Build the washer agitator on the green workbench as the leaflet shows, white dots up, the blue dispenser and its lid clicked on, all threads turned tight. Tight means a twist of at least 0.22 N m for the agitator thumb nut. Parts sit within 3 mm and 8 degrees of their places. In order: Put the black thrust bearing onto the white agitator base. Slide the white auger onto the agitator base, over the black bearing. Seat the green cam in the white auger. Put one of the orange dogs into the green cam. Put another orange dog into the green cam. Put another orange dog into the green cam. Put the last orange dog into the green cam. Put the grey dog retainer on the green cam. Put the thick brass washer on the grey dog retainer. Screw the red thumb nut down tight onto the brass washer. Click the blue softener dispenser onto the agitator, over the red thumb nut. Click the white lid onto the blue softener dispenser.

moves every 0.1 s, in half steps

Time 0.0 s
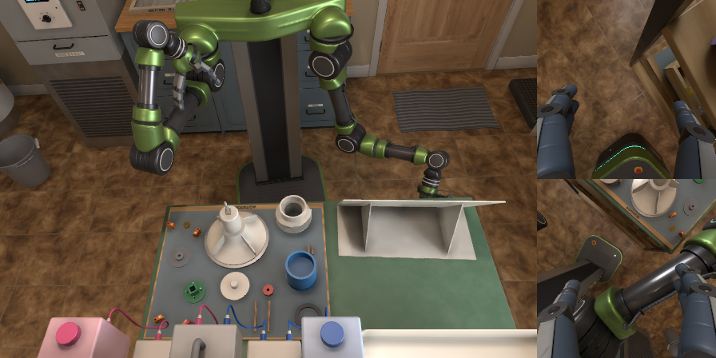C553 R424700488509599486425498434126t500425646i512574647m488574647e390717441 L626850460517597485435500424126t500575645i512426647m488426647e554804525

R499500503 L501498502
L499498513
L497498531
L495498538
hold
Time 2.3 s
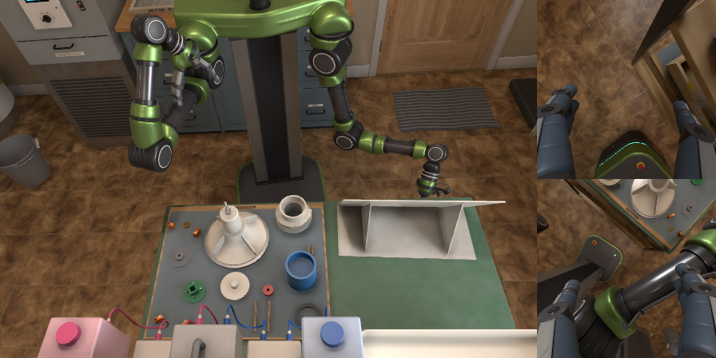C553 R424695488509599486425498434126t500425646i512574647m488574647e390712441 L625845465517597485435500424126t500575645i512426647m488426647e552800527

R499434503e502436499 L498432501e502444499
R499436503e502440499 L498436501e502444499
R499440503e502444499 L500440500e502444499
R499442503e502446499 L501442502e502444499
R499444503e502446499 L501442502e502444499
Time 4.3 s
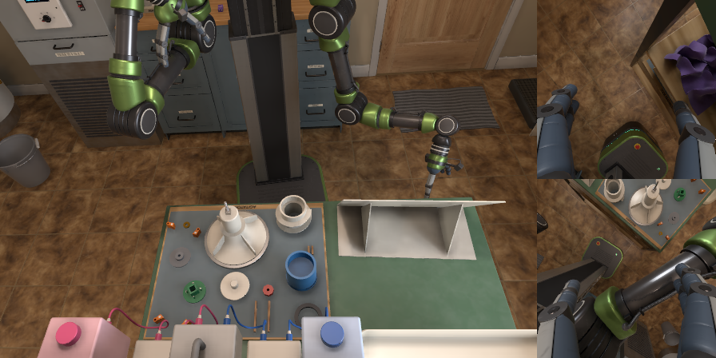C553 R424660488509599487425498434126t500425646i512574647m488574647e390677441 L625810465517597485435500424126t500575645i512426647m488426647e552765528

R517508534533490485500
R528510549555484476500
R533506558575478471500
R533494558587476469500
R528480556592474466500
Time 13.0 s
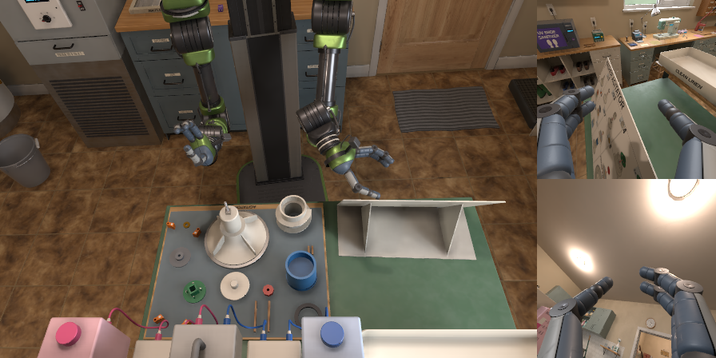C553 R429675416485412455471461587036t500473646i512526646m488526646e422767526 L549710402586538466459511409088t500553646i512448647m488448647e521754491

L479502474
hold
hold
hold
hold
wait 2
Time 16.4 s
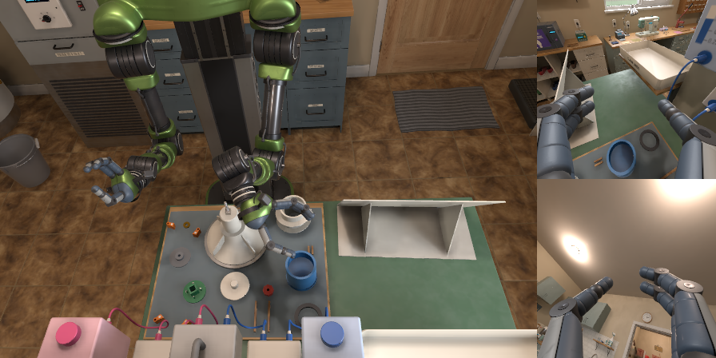C553 R378675389482412456477460589036t500473646i512526646m488526646e378767500 L495710366584538461454513412088t500553646i512448647m488448647e473753457

hold
R501498504
hold
hold
hold
R513504499506490489500 L502524489500496500500
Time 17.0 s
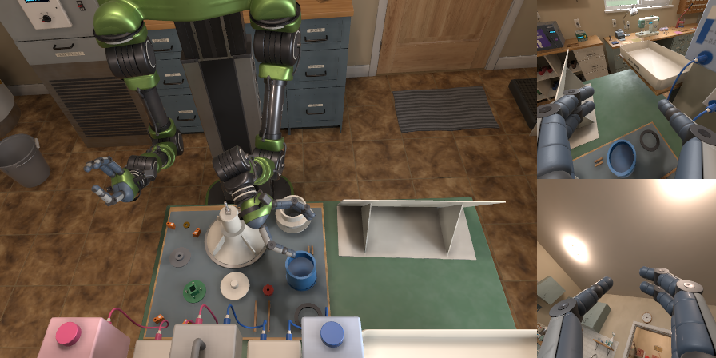C553 R378675390482412456477460589036t500473646i512526646m488526646e378767500 L495710366584538461454513412088t500553646i512448647m488448647e473753457

R526512494515478477500 L505554474500492500500
R539522491522466463500 L509588458502488499500
R546532486530460456500 L511608446501486497500
R551542487536458450500 L513622439501488497500
R551550487542456447500 L516632436499488498500
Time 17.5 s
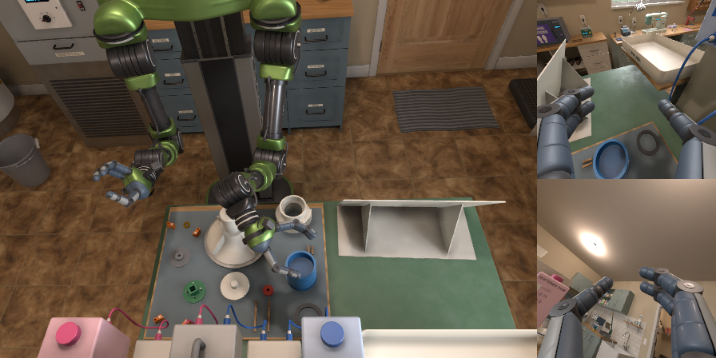C553 R385680387474425439450456575036t500473646i512526646m488526646e378768501 L497726358587537469461514409088t500553646i512448647m488448647e474754459

R549558488547456445500 L520636436499490498500
R545564489551458444500 L524640439499492498500
R539568491554462445500 L518642448
R535574491556466446500 L511644457498500501500
R531578492559470447500 L498638468498504501500
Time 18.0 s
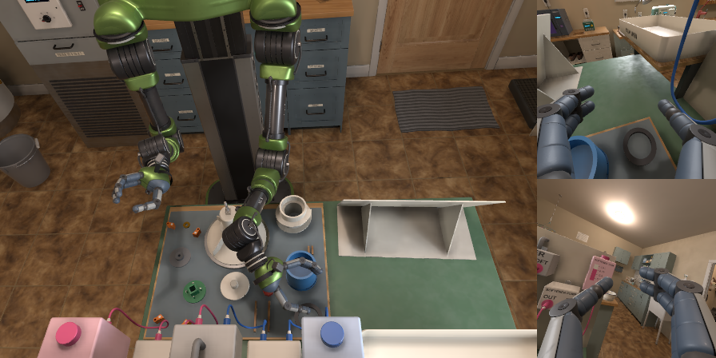C553 R393694383473463411417463541036t500473646i512526646m488526646e378768501 L501755346590536474467514407088t500553646i512448647m488448647e476754458

R528582494561474448500 L489628478497508503500
R526586494565476451500 L482610486499510503500
R523590493568478454500 L481590490500510504500
R522590491571480457500 L485560495
R522590489575482462500
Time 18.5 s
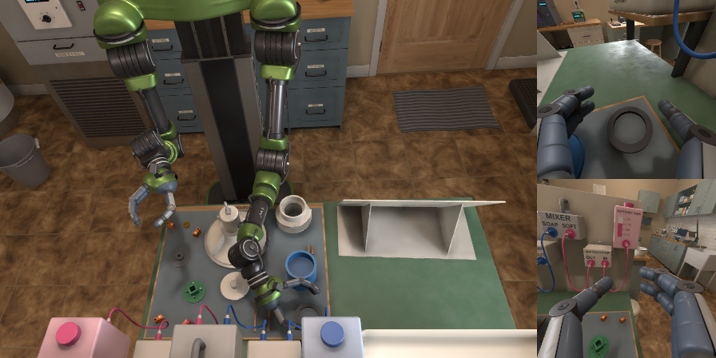C553 R399713381485514402402482513036t500473646i512526646m488526646e380767494 L498776342588537469462513408088t500553646i512448647m488448647e477755460

R522586489573486467500
R520578490569488473500
R517568494561490481500
R513554495553490486500
R507534497535494491500
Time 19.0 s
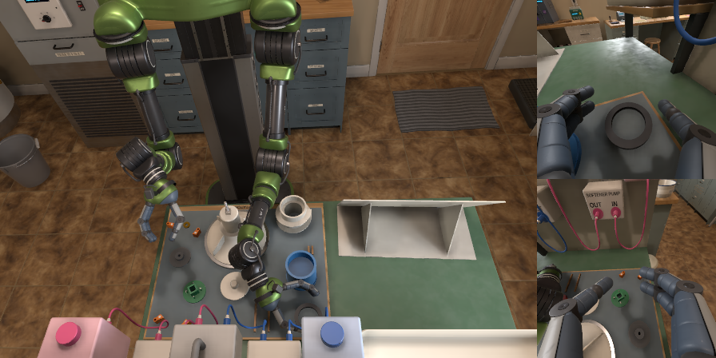C553 R403730379499558418400498500036t500473646i512526646m488526646e380764479 L498778342587537468461513409088t500553646i512448647m488448647e477755460

hold
hold
hold
hold
L500516500
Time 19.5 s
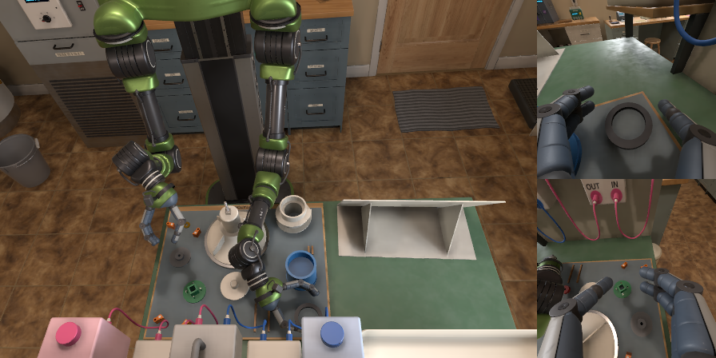C553 R404733379501564423400500498036t500473646i512526646m488526646e380763476 L498778342587537468461513409088t500553646i512448647m488448647e477755460

L500532500498502501500
L500546500
L500548500
L500544500
L501536502
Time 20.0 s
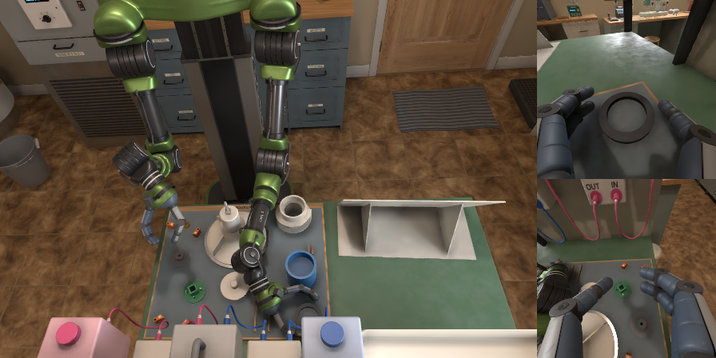C553 R404732379501564423400500498036t500473646i512526646m488526646e380763476 L498787341587537467461512409088t500553646i512448647m488448647e477755460

L501524502
hold
hold
hold
hold
Lt500492500i500509500m500509500
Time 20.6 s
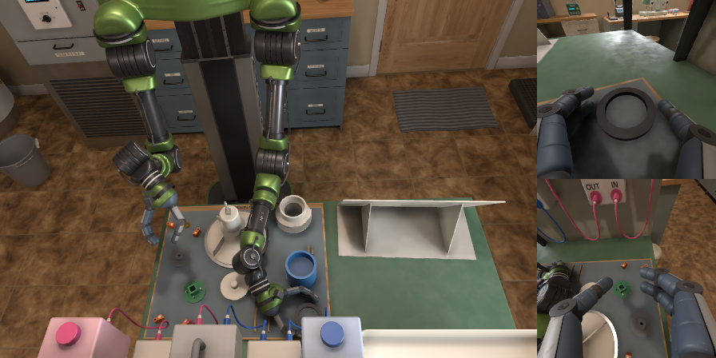C553 R404732379501564423400500498036t500473646i512526646m488526646e380763476 L497789341587537467460511409087t500553646i512448647m488448647e477755459

Lt500489500i500512500m500512500
Lt500488500i500512500m500512500
Lt500501500i500505500m500499500
Lt500499500i500501500m500501500
Lt500496500i500501500m500504500
Lt500494500i500502500m500506500
Lt500493500i500503500m500506500
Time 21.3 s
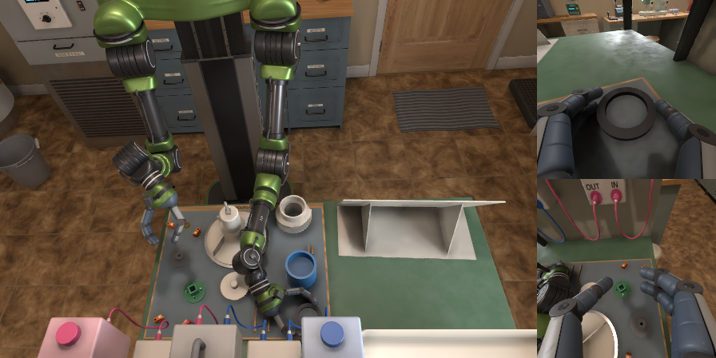C553 R404732379501564423400500498036t500473646i512526646m488526646e380763476 L497789341587537467460511409075t500548646i512460647m488453647e477755459

L501502504m500506500
Lm500507500
Li500502500
Lt500493500
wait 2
R501496502 L501498504
R501488502e501488497 L501490504e499486496
R501474502e501474497 L501476504e499472496
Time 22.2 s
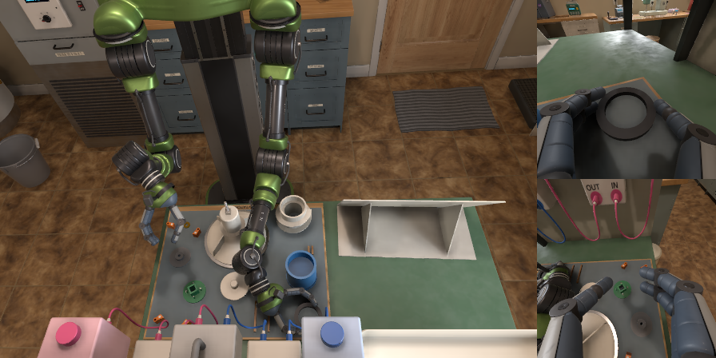C553 R404732379501564423400500498036t500473646i512526646m488526646e380763476 L498788342587537467460512409071t500547646i512463647m488453647e477755459

R501456502e501458497 L501458502e498456494
R501442504e502446493 L501440502m500509500e499446496
R501432504e502440489 L499430503e499442496
R501432504e502440489 L499430503e499440496
R501436502e501440491 L501436502e499442496
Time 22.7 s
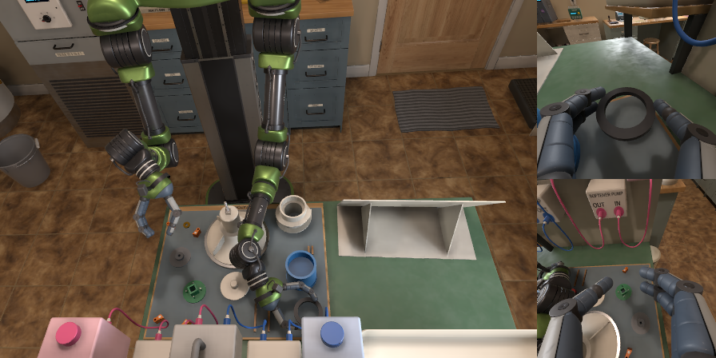C553 R404720379501564423400500498036t500473646i512526646m488526646e380753475 L497777342587538467461512409071t500546646i512463647m488453647e477745460

R501440502e500442496 L501440502e499442496
R501442502e501442497 L501442502e499442496
R501446502e500444500 L501444502e499440496
R499446503e500444500 L501444502e499440496
R499444503e499444498 L501442502e499442496
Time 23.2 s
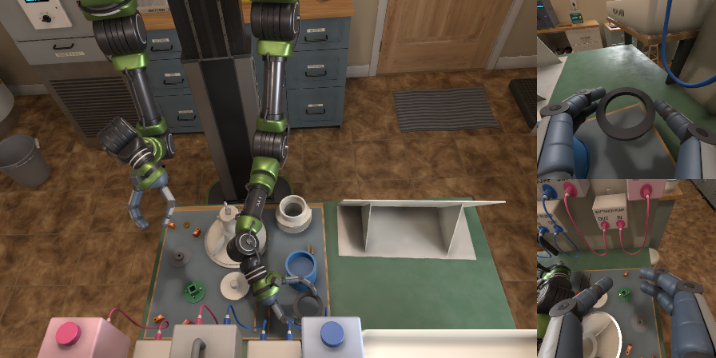C553 R404709379501564423400500498036t500473646i512526646m488526646e380742474 L497765341587538467460512409071t500546646i512463647m488453647e477734460

R499444503e499444498 L501442502e499442496
R501444502e501444497 L501442502e499442496
R501446502e500444500 L501446502e499442496
R501446504e500444500 L501446502e499442496
R501448504e500444500 L501448502e499442496
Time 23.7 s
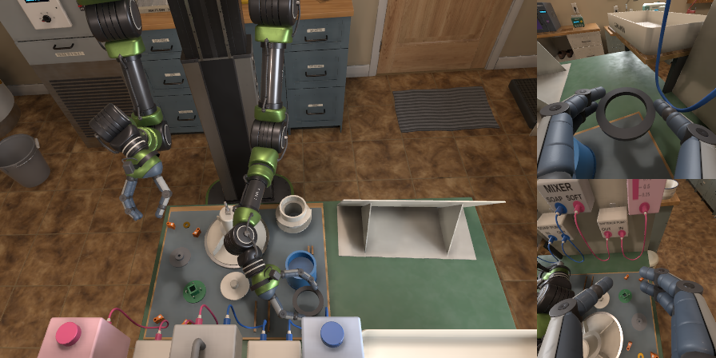C553 R404698379501564423400500498036t500473646i512526646m488526646e380731475 L498754341587538467460512409071t500546646i512463647m488453647e477723460

R501454504e500448506 L499454503e498442494
R501466502e498458507 L499466503e498452494
hold
hold
hold
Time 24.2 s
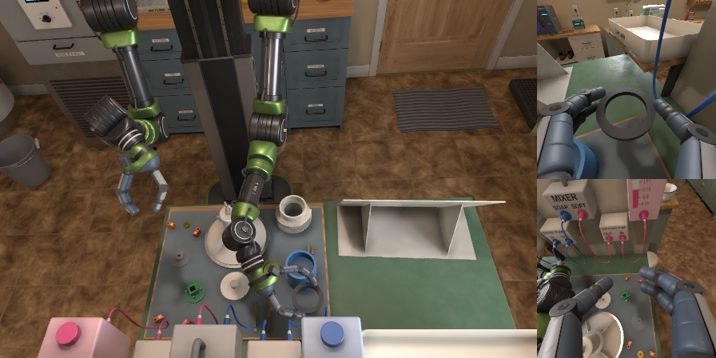C553 R404693379501564423400500498036t500473646i512526646m488526646e380723476 L497749341587538467460512409071t500546646i512463647m488453647e477715459

hold
R503530497501492508500 L490490519498506501500
R507564491504482516500 L476482537495512504500
R511606483506470526500 L456470564493520505500
R514630480507464529500 L440460583492530507500
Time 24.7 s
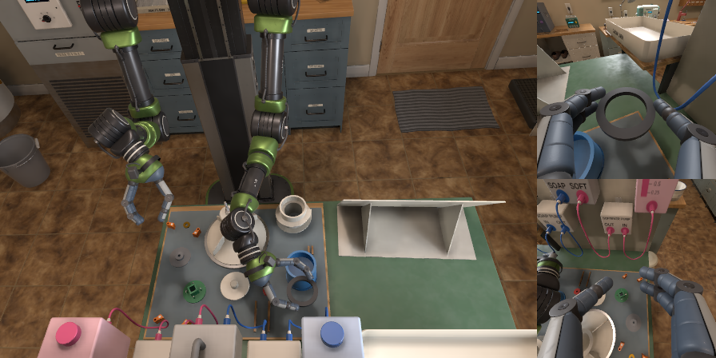C553 R405701377503566425401493491036t500473646i512526646m488526646e380724479 L494748346584538462456510411071t500546646i512464647m488453647e477718466

R515650477505458530500 L424450602493538505500
R516660475506454528500 L414444617493546505500
R515664473507452523500 L407440626494552502500
R514664471506452521500 L405442631496558501500
R514664471506450515500 L402446634497560499500
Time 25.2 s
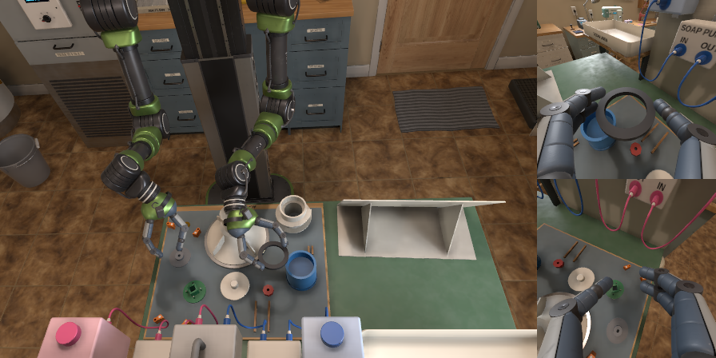C553 R408736371514571431413475457036t500473646i512526646m488526646e379725482 L475736370564539434427505432071t500546646i512464647m488453647e484727495

R514662471507450512500 L401454637499562496500
R515656473509454507500 L399462638500564494500
R514646475510458503500 L401472637501566491500
R511626479511464500500 L403482632503564490500
R509604484510470498500 L408490623503562490500
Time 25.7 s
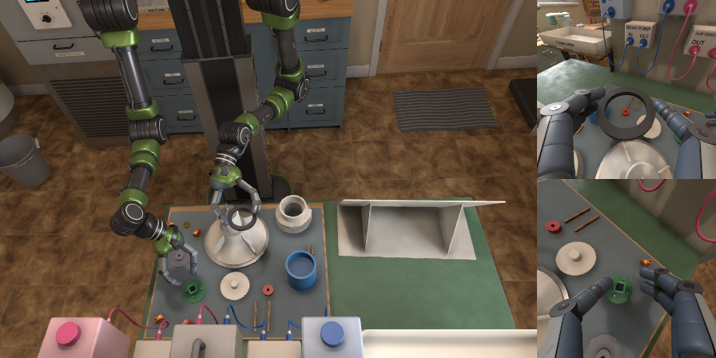C553 R411766365531575442431476432036t500473646i512526646m488526646e379723474 L454730396531537413405509470071t500546646i512464647m488453647e497726520

R506568489507480497500 L420496608502554493500
L432500591502546493500
R500510500502496499500 L455500560500530496500
hold
hold
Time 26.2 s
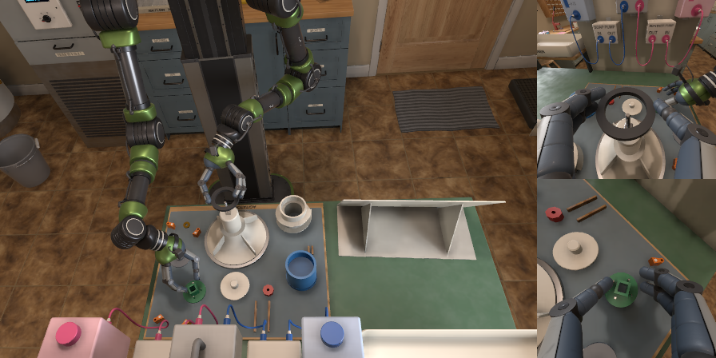C553 R412773365536576446435479427036t500473646i512526646m488526646e378721468 L443729410510537408401513494071t500546646i512464647m488453647e507723529

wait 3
R501498502
hold
L499500503
hold
L497500503
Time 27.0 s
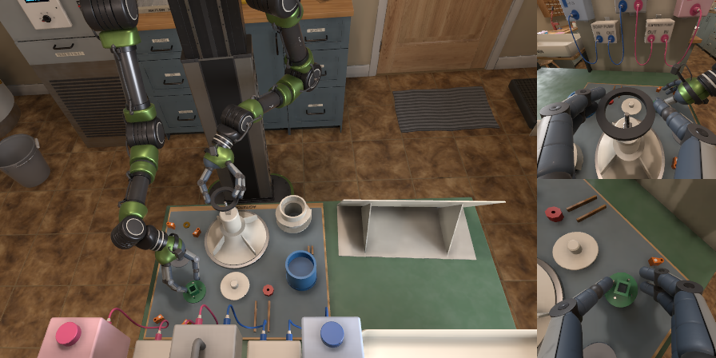C553 R412773364535576446435479427036t500473646i512526646m488526646e378721468 L443730410510537408401513494071t500546646i512464647m488453647e507723529

hold
hold
hold
L500528500501500502500
L500556500
L502582499
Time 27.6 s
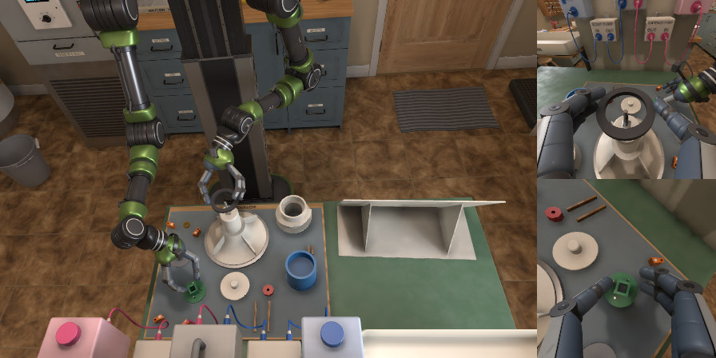C553 R412773364535576446435479427036t500473646i512526646m488526646e378721468 L442733410510538408401512494071t500546646i512464647m488453647e507722530

L500590500501500502500
L501586502
L501578502
L501570502
L499566503
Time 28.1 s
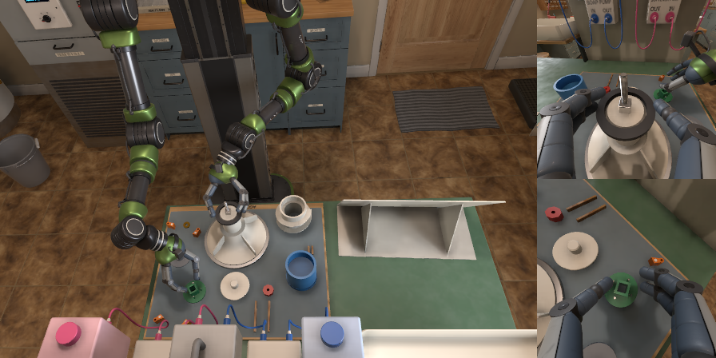C553 R412773364535576446435479427036t500473646i512526646m488526646e378720468 L442750410510538408401511494071t500546646i512464647m488453647e507722530

L499562503
L499560503
L499554503
L499548503
L499538503
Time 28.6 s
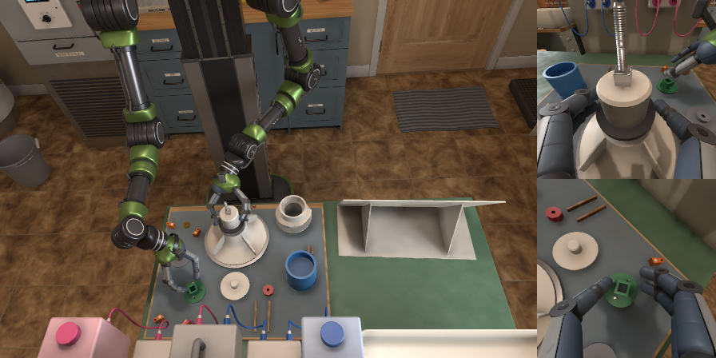C553 R412773364535577446435479427036t500473646i512526646m488526646e378720468 L442762410510538408401511494072t500546646i512463647m488453647e507723529

L499530503
L499518503
hold
hold
hold
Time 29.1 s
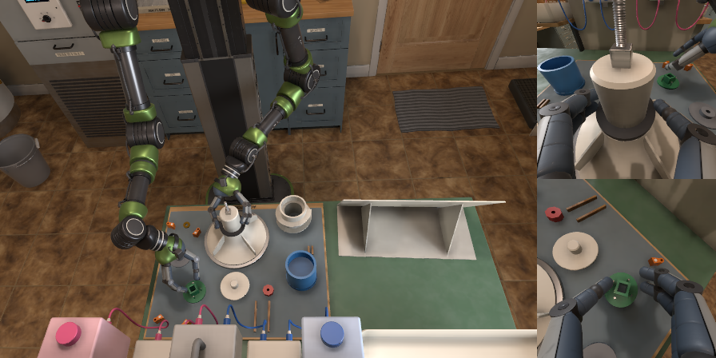C553 R412773364535576446435479427036t500473646i512526646m488526646e378721468 L442766410510538408401511494072t500546646i512463647m488453647e506723529

hold
Lt500497500m500504500
Lt500499500i500501500m500500501
Lt500502500i500498500m500499500
Lt500503500i500497500m500498500
Lt500505500i500495500m500497500
Lt500505500i500490500m500495500
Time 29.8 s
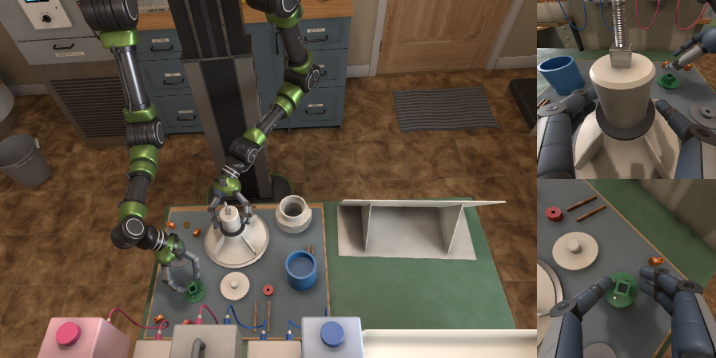C553 R412773364535576446435479427036t500473646i512526646m488526646e378721468 L442766410510538408401511494079t500550646i512459647m488449647e506723529

Lt500503500i500489500m500497500
Lm500501500
L501492502
L501478502
L501462502
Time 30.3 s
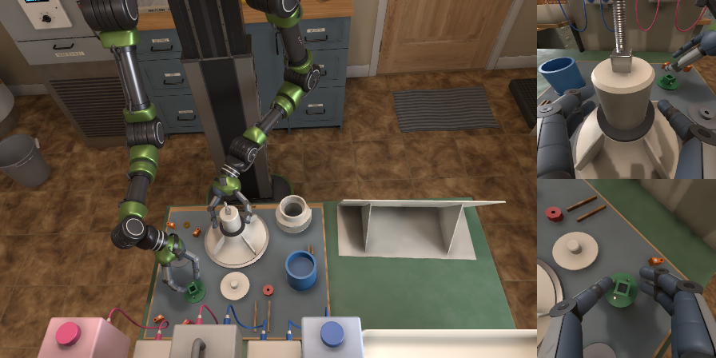C553 R412773364535576446435479427036t500473646i512526646m488526646e378721468 L442764410510538408401511494086t500552646i512449647m488449647e506723529

L499448503
L499452503
L499466503
hold
L501494502
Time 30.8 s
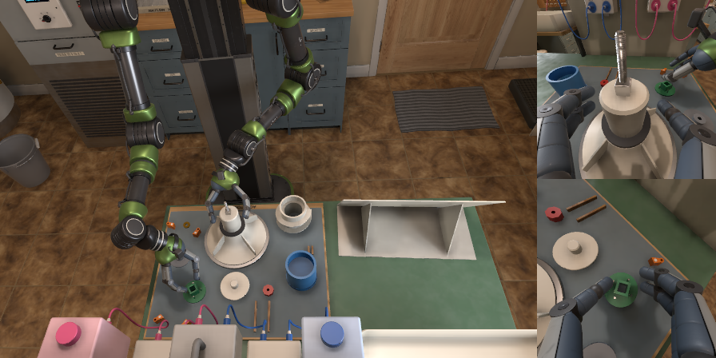C553 R412773364535576446435479427036t500473646i512526646m488526646e378721468 L442757410510538408401511494086t500552646i512449647m488449647e507722530

hold
hold
L503470507t500505500i500495500m500495500
L507444519502500499500t500508500i500492500m500492500
L525440553506502500500
L548456586513502501500
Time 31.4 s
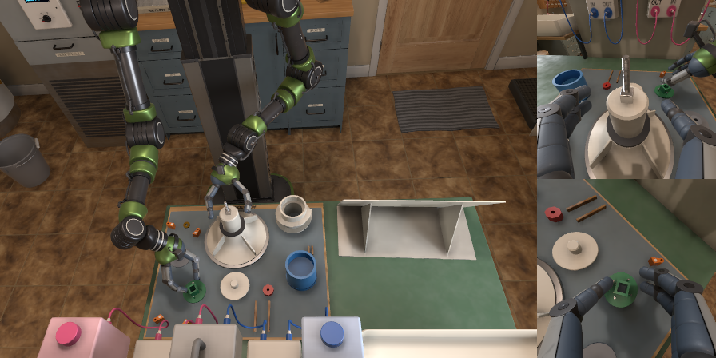C553 R412773364535576446435479427036t500473646i512526646m488526646e378720468 L444751412509539408401512495099t500559646i512443647m488443647e509721532

L580476606520496501500
L605486605522488500500
L625494589523476500500
L637498571523464500500
L644502550522452502500
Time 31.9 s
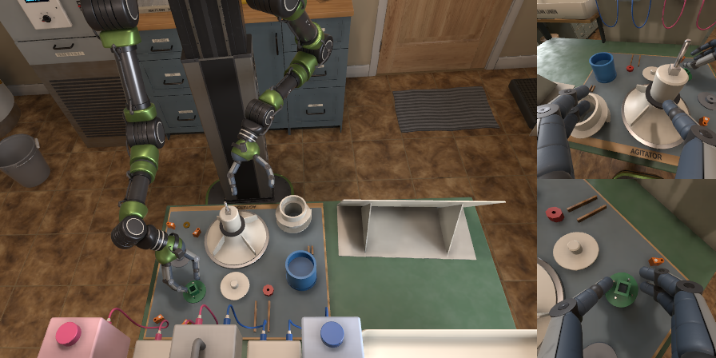C553 R412773365535576446435479427036t500473646i512526646m488526646e378720468 L461749430515551415401512490101t500560646i512442647m488441647e519709552

L646510529521444505500
L632526496516442507500
L607542467512446508500
L573550444509460507500
L544548436507472506500
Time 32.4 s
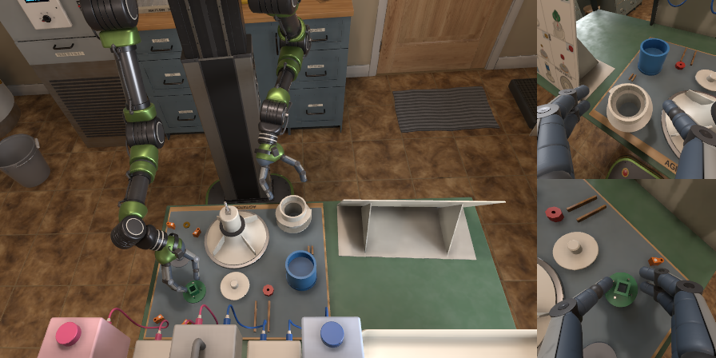C553 R412773365535576446435479427036t500473646i512526646m488526646e378720468 L489754431542563434412511454101t500560646i512442647m488441647e500710559

L522534451
hold
hold
hold
hold
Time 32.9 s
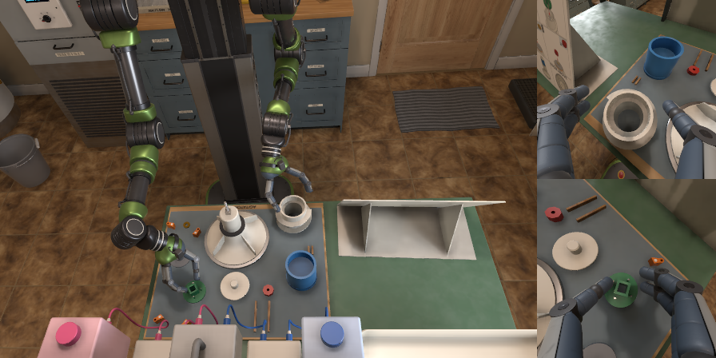C553 R412773364535576446435479427036t500473646i512526646m488526646e378720468 L492759425545564438415510449101t500560646i512442647m488441647e496714553

hold
hold
hold
L500500500
hold
hold
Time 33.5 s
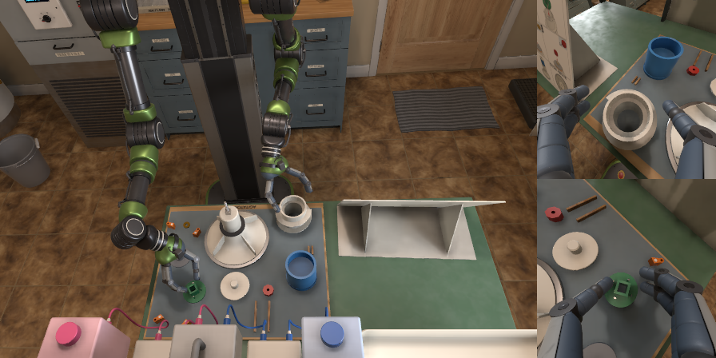C553 R412773364535576446435479427036t500473646i512526646m488526646e378720468 L492759424545564438415510449101t500560646i512442647m488441647e496714553

L498498501
hold
hold
hold
L499516503
L499534503501498502500
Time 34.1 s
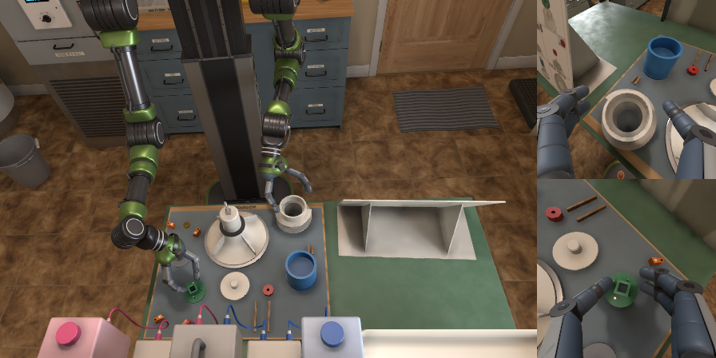C553 R412773364535576446435479427036t500473646i512526646m488526646e378720468 L492759424545564438415510449101t500560646i512442647m488441647e496714553

L499546503
L499550503
L499544503
L499538503
L499524503
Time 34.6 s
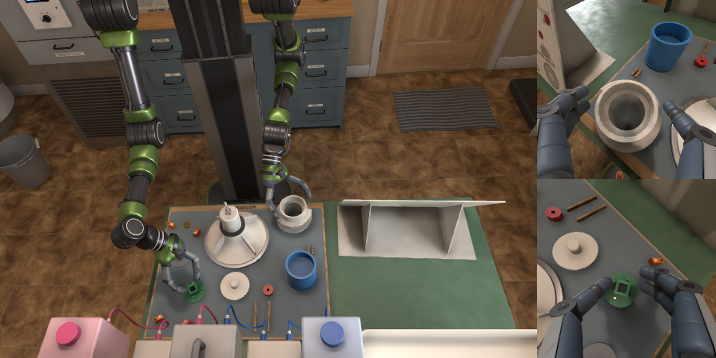C553 R412773364535577446435479427036t500473646i512526646m488526646e378720468 L491769424545565438415510448101t500560646i512442647m488441647e496715551

hold
hold
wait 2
Lt500492500i500508500m500507500
Lt500488500i500511500m500510500
Lt500489500i500511500m500511500
